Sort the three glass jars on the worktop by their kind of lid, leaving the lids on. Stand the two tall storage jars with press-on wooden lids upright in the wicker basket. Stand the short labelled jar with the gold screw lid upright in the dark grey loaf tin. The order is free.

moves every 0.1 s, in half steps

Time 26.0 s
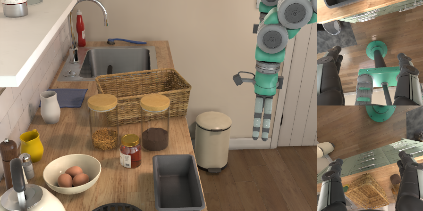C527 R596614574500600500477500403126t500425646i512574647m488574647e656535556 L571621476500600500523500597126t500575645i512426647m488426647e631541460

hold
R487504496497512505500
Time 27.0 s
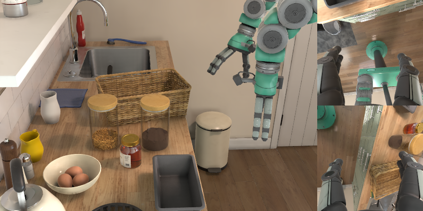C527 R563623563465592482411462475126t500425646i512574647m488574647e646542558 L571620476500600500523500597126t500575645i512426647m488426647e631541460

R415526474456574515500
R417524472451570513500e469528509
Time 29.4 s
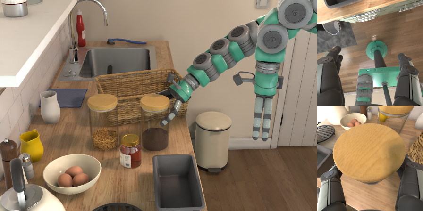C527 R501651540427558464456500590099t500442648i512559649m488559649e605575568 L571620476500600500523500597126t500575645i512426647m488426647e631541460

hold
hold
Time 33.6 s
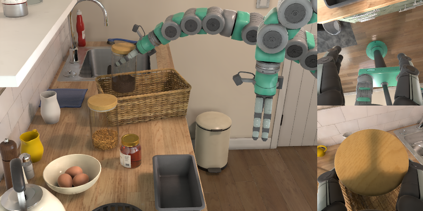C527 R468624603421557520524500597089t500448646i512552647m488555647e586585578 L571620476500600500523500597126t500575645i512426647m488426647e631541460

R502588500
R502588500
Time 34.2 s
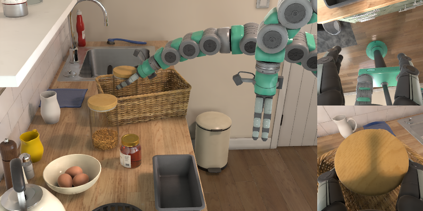C527 R468646603421557520524500597089t500448646i512552647m488555647e584594576 L571620476500600500523500597126t500575645i512426647m488426647e631541460

R502508498
hold
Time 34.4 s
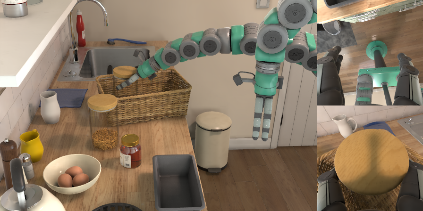C527 R468646603420557520524500597089t500448646i512552647m488556647e584594576 L571620476500600500523500597126t500575645i512426647m488426647e631541460

R500508500
hold
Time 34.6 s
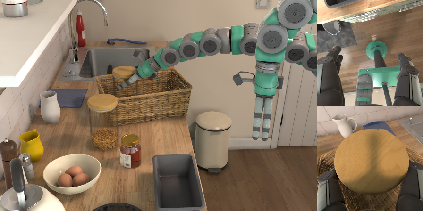C527 R468647603421557520524499597089t500448646i512552647m488556647e584594576 L571620476500600500523500597126t500575645i512426647m488426647e631541460

hold
hold
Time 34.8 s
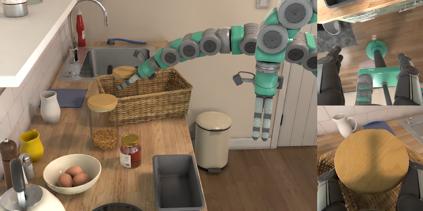C527 R468647603421558520524499597089t500448646i512552647m488556647e584594576 L571620476500600500523500597126t500575645i512426647m488426647e631541460

hold
hold
hold
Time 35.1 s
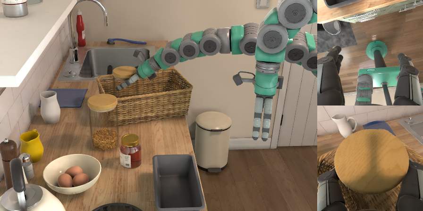C527 R468647603421558520524499597089t500448646i512552647m488556646e584594576 L571620476500600500523500597126t500575645i512426647m488426647e631541460

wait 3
Rt500537495i500468497m500462497
R498508500t500518500i500485500m500483501
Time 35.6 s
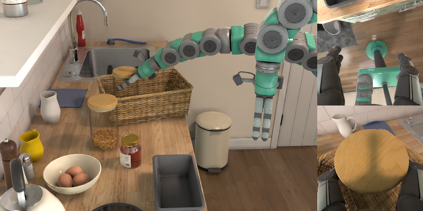C527 R468647603421558520524499597089t500448646i512553647m488556646e584594576 L571620476500600500523500597126t500575645i512426647m488426647e631541460

Rt500499500i500501500m500500501
R498506500m500501500
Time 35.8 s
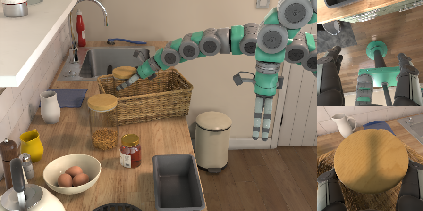C527 R468647603421558520524499597092t500446646i512554647m488557647e584594575 L571620476500600500523500597126t500575645i512426647m488426647e631541460

Rt500499500i500502500m500501500
Rt500499500i500502500m500501500
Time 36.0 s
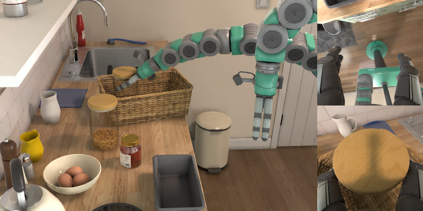C527 R468647603421558520524500597094t500445646i512555647m488558646e584594576 L571620476500600500523500597126t500575645i512426647m488426647e631541460

Rt500497500i500503500m500503500
Rt500488500i500510500m500510500
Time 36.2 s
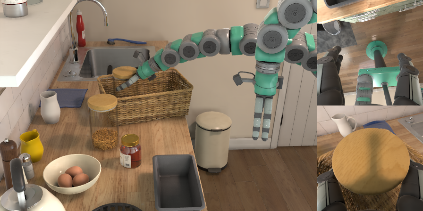C527 R468648603421557520524500597098t500444646i512557647m488560647e584594576 L571620476500600500523500597126t500575645i512426647m488426647e631541460

Rt500486500i500512500m500511500
Rt500490500i500508500m500506500
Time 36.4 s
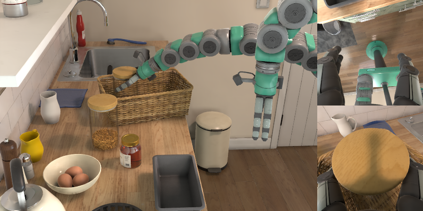C527 R468648603421557520524500597117t500433646i512565647m488568647e584594576 L571620476500600500523500597126t500575645i512426647m488426647e631541460

Ri500503499m500501500
Rm500498500
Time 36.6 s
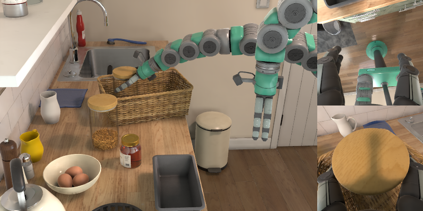C527 R468648603421557520524500597119t500431646i512566647m488569647e584594576 L571620476500600500523500597126t500575645i512426647m488426647e631541460

R506496499i500501499 L492502503500500502500t500495500i500505500m500505500
R517486495 L474508512501498506500
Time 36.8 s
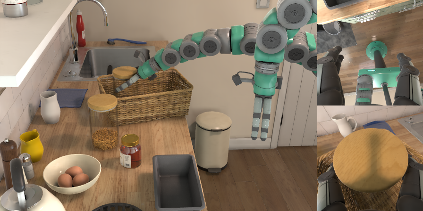C527 R469647603420557520524500597118t500431646i512567647m488567647e584594576 L570621476499600500523500597126t500572646i512429647m488429647e631541460

R535474493 L453516521502498512500t500495500i500505500m500505500
R557462487 L434524530502498516500t500496500i500504500m500504500
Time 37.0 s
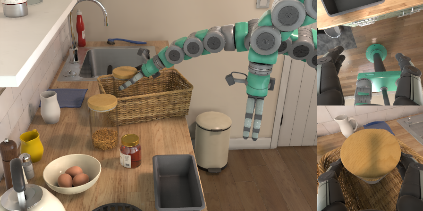C527 R472645602420557520524500597118t500431646i512567646m488567647e587590573 L566622478496600501522500598122t500570646i512431647m488431647e629542461

R572444483 L421528536503498520500t500498501i500502501m500502501
R578436480 L415530537503496522500t500486504i500511503m500511503
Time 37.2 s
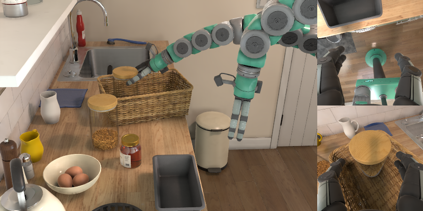C527 R482637599420557520524500597118t500431646i512567646m488567647e594581568 L554626483487599502521501598117t500568646i512433647m488433647e624545465

R576428480 L415528537503496522500t500499500i500501500m500501500
R568424482 L415530537503496522500t500490501i500508501m500508501
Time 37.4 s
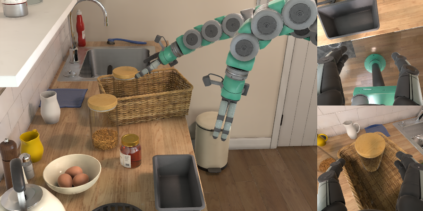C527 R490629597420557520524500597118t500431646i512567646m488567647e601572564 L545629488480598502519501598108t500562648i512438648m488438648e619548468

R558430485 L413532538504496524500t500507497i500495498m500495498
R545440489 L417532537504498524500t500497500i500502500m500502500
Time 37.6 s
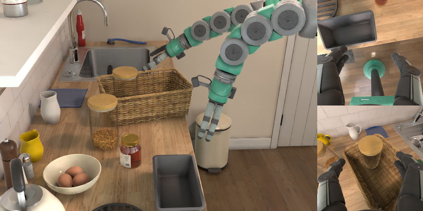C527 R496621596420557520524500597118t500431646i512567646m488567647e608566561 L535632492473596503518502598108t500563647i512438648m488438648e615552471

R530464495 L415530537504498524500t500506498i500495498m500495498
R514482498 L413530538506496523500i500497499m500497499
